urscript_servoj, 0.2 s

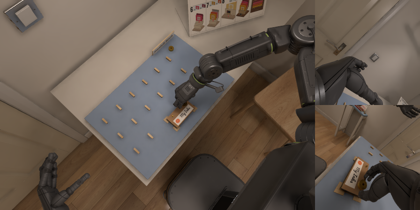R joints 102 54 -120 114 108 -36 -33, 445 -132 55, 0 -2 -100, 20 98 -2, 33, tips 12 16 104, 20 62 106, 5 62 105, -8 34 55, -18 33 49. L joints 10 57 17 115 102 -42 63, 506 290 340, 25 -97 1, -97 -25 1, 81, tips 13 10 103, 18 -89 104, 3 -89 105, -11 -90 102, -24 -88 86. Torso joints 696. Camera 342 179 868, 20 -26 -94, -74 -67 3
servoj([1.7763, 0.9377, -2.0965, 1.9850, 1.8865, -0.6234, -0.5764]) # right
rq_move(150) # right
set_thumb([0.012, 0.016, 0.104]) # right
set_index([0.020, 0.062, 0.106]) # right
set_middle([0.005, 0.062, 0.105]) # right
set_ring([-0.008, 0.034, 0.055]) # right
set_little([-0.018, 0.033, 0.049]) # right
servoj([0.1801, 0.9924, 0.2956, 2.0079, 1.7872, -0.7395, 1.0970]) # left
rq_move(0) # left
set_thumb([0.013, 0.010, 0.103]) # left
set_index([0.018, -0.089, 0.104]) # left
set_middle([0.003, -0.089, 0.105]) # left
set_ring([-0.011, -0.090, 0.102]) # left
set_little([-0.024, -0.088, 0.086]) # left
set_torso([0.696])

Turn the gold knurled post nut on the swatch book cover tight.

servoj([1.6177, 0.8433, -1.8978, 1.7602, 2.1966, -1.0122, -1.3007]) # right
set_little([-0.017, 0.033, 0.049]) # right
servoj([0.1795, 0.9911, 0.2963, 2.0068, 1.7885, -0.7403, 1.0945]) # left
